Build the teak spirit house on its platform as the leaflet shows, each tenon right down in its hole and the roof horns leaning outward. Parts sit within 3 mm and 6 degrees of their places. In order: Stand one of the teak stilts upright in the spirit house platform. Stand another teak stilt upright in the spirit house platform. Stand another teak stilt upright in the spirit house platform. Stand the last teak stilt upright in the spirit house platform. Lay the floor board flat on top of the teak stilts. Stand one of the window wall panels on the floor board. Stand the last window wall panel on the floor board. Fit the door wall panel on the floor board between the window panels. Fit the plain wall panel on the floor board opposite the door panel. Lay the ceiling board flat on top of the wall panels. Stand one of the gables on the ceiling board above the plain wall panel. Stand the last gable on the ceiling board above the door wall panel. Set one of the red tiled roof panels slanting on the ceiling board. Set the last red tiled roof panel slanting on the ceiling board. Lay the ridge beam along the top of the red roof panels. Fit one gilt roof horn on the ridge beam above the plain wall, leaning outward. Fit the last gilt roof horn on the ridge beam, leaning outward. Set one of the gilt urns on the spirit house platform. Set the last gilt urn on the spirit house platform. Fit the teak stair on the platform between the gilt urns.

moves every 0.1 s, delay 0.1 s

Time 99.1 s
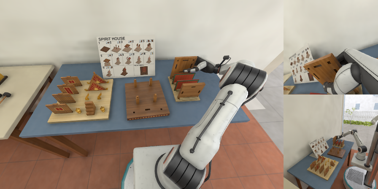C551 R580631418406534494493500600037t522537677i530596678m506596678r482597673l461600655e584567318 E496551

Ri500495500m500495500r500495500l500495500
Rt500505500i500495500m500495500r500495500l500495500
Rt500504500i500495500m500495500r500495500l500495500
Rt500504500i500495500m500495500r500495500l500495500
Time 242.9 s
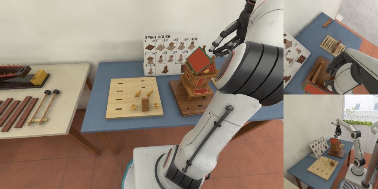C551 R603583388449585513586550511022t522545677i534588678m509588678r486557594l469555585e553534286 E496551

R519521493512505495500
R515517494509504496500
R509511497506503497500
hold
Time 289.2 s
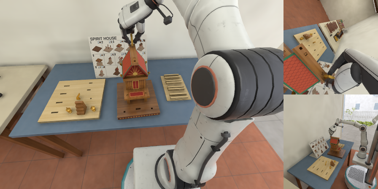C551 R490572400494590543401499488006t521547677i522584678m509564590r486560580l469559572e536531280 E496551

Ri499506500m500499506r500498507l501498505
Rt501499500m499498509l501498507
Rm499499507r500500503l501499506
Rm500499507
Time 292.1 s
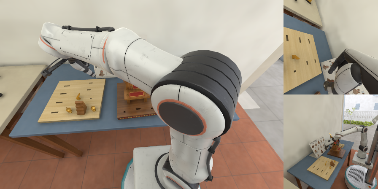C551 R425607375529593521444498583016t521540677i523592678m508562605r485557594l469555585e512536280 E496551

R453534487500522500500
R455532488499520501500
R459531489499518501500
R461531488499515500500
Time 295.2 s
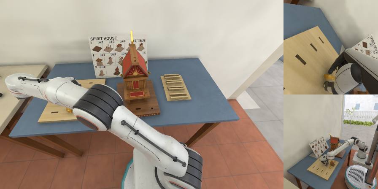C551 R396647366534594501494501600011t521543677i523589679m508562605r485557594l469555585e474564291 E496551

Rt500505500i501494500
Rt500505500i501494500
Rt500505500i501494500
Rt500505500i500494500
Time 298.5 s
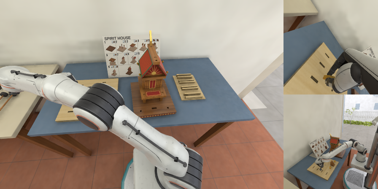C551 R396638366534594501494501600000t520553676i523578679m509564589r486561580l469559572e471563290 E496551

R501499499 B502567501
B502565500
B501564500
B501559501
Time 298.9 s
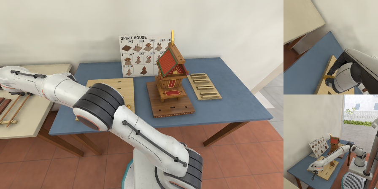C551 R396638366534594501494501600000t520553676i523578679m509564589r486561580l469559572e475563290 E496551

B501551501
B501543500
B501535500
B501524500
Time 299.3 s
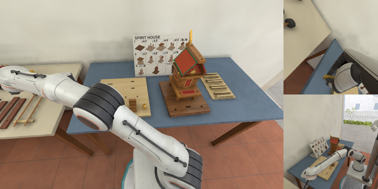C551 R396638366535594501494501600000t520553676i523578679m509564589r486561580l469559572e474563290 E496551

B500513500
hold
hold
hold
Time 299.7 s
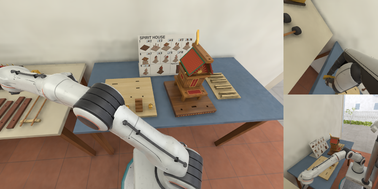C551 R396638366535594501494501600000t520553676i523578679m509564589r486561580l469559572e476563291 E496551

hold
R513494500500502500500
R529487500500504500500
R543480501501507501500
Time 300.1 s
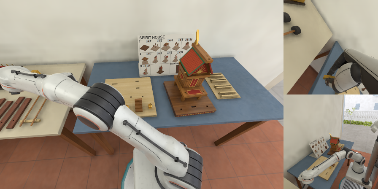C551 R402636366534594500497501600000t520553676i523578679m509564589r486561580l469559572e479558290 E496551

R551477501501509501500
R557474502500511500500t503516495r499501499
R559474502500512499500
R560474503500513499500
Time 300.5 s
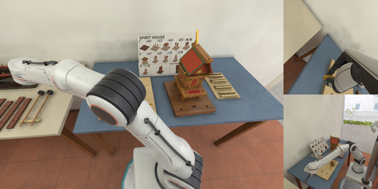C551 R422627366532595497510500600000t521553676i523578679m509564589r486561579l469559572e495545286 E496551

R561474502500514499500
R560474502501515499500
R561474502501516498500
R561473502500516498500
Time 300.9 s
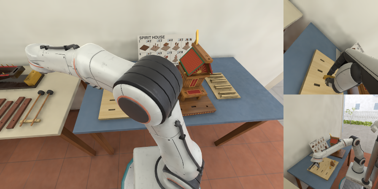C551 R447617367530595491530499595000t521553676i523578679m509564589r485561579l469560572e510537282 E496551

R561474502500516499500
R561474503500516499500
R562474503500517498500
R560474502501517498500
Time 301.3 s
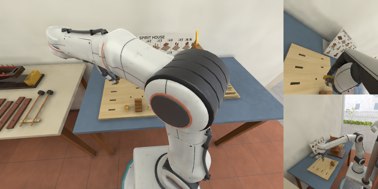C551 R473606367526595485552499586000t521553676i523578679m509564589r485561579l469560572e522532278 E496551

R561473502501517498500
R561474502500517498500
R562474503500518498500
R561474503500517499500
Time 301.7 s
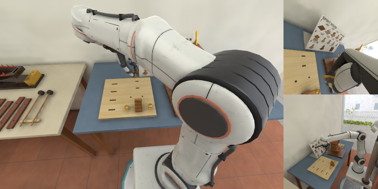C551 R499595367521596480572498569000t521553676i523578679m509564589r485561579l469560572e531531273 E496551

R560474502500516499500
R562474502501516498500
R560474502501516498500
R560475502500516498500
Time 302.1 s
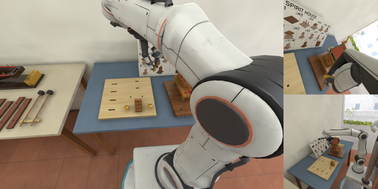C551 R528582368514596476588498547000t521553676i523578679m509564589r485561579l469560572e535530270 E496551

R561475502500515499500
R562474502500514499500
R560474502500513498500
R562474502500513498500
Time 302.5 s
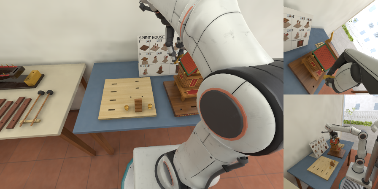C551 R550573368509596474596499529000t521553676i523578679m509564589r485561579l469560572e536530272 E496551

R561476502501512499500
R559477502501511498500
R553481502500509498500
R537495501500506498500
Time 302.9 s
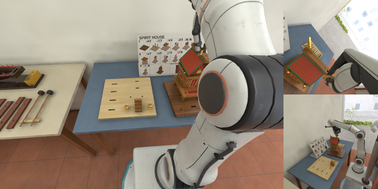C551 R575563369504596474599499512000t521553676i523578679m509564589r485561579l469560572e539531279 E496551

R521507500500504498500
R509508500
hold
hold
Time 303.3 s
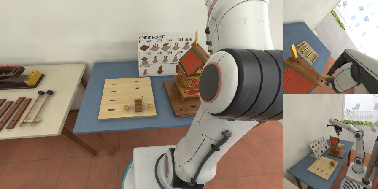C551 R583565369504596473600498507000t521553676i523578679m509564589r485561579l469560572e539531280 E496551

hold
hold
hold
R500500499
hold
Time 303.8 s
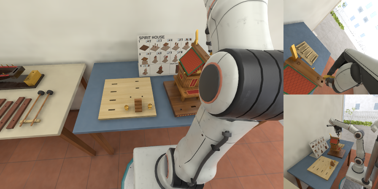C551 R583565369504596474600497507000t521553676i523578679m509564589r485561579l469560572e539531280 E496551

hold
hold
R497501495i504480492
R495502492
R496501493
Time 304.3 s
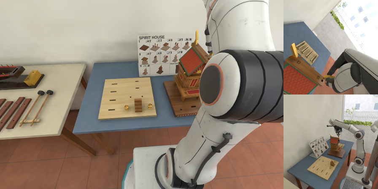C551 R582565367505596474600497507000t521553676i524578678m509564589r485561579l469560572e539531278 E496551

hold
hold
hold
R500501500499500500500
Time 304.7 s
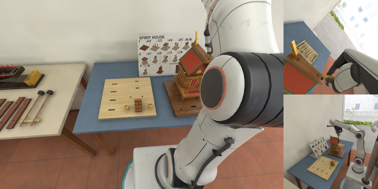C551 R582566367504596474600497507000t521553676i524578678m509564589r485561579l469560572e539531277 E496551

R500502500498502499500
R500504500499503499500
R500504499499502499500
R500504498
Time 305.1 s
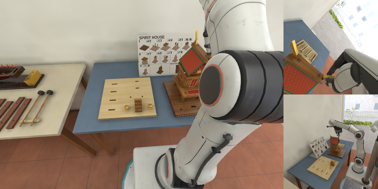C551 R582567367505596471600496504000t521553676i524578678m509564589r485561579l469560572e539531279 E496551

R500503499
R501503499
R501502499
R500503499
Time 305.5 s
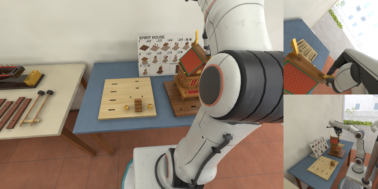C551 R582569367505596471600496504000t521553676i524578678m509564589r485561579l469560572e539531278 E496551

R500503500
R500504500t504516495
R500505500
R500505499
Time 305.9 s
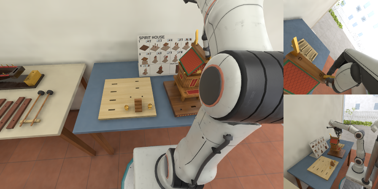C551 R582571367505596471600496504000t521553676i524578678m509564589r485561579l469560572e539531278 E496551

R500504499
R500503499
R500499499
R500499500
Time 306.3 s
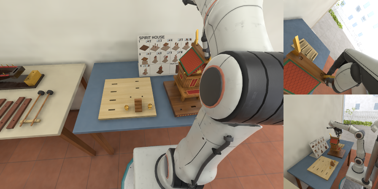C551 R582571367505596471600496505000t522552676i524578678m509564589r485561579l469560572e539531278 E496551

hold
hold
hold
hold
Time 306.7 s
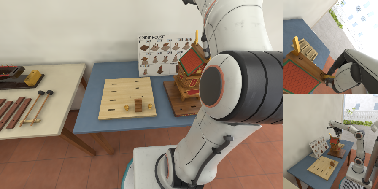C551 R582571367505596471600496504000t522552676i524578678m509564589r485561579l469560572e539531278 E496551

Rt503512497i501487495
Rt501503499i500496499
Rt500499500i500501500
Rt500499500i500501500
Rt500499500i500502500
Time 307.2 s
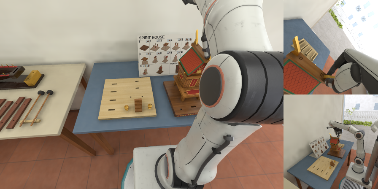C551 R582571367505596471600496504000t521550677i524580679m509564589r485561579l469560572e539531278 E496551

Rt500498500i500502500
Rt500494500i499508500m500500503r500499502l500499502
Rt500492500i498510500m500499507r500498506l501497504
Rt500495500i498507500m500496508r501495507l501497508
Rm499499509r500498508l501499504
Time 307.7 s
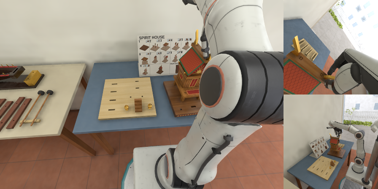C551 R582571367505596471600496505011t521543677i522589679m509562596r486558585l469557577e539531278 E496551

Rm499501506l501500502
Rm500502505r500501505l501500502
Rm500500503r500500503l500500504
Rm500500503r500500503l500500502
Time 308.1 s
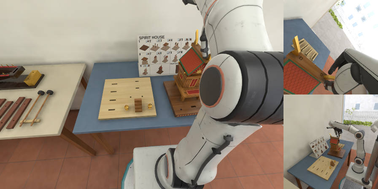C551 R582571367505596471600496505012t521543677i522589679m509562602r486558591l469556580e539531278 E496551

Rr500499502l500500502
Rm500500502l501500502
Rr500500501
R500497500l501499501
R499488503l501499501
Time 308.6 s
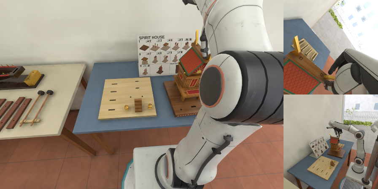C551 R582571367505596471600496504012t521543677i522589679m509562605r486557594l470556584e539531278 E496551

R496480507500499500500
R487479509501497501500
R475486510501493501500
R462500507500490502500
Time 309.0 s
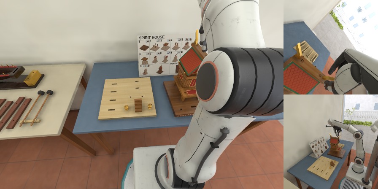C551 R576563371506596473599497510012t521543677i522589679m509562605r486557594l470556584e538532282 E496551

R453513504500487502500
R447519503501485502500
R443521502502483503500
R442522502502481504500
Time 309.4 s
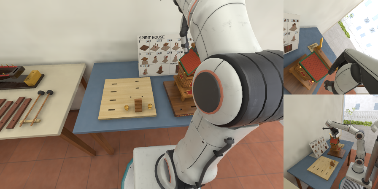C551 R553571374510596475595499532012t521543677i522589679m509562605r486557594l470556584e536531275 E496551

R443522502501480505500
R441523503502478506500
R441524503502478506500
R443523502502478506500
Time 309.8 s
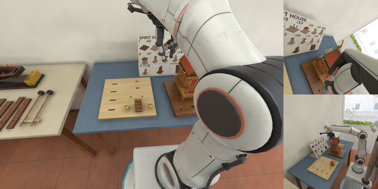C551 R528581376512597479580503560012t521543677i522589679m509562605r486557594l470556584e535530270 E496551

R442523502502477506500
R442523502503477506500
R442523503503477506500
R442523503502477506500
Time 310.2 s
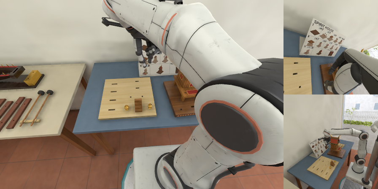C551 R500592378513598486551506586012t521543677i522589679m509562605r486557594l470556584e535530269 E496551

R443523503502478506500
R443523502502479506500
R443523502502479506500
R442523503502480506500
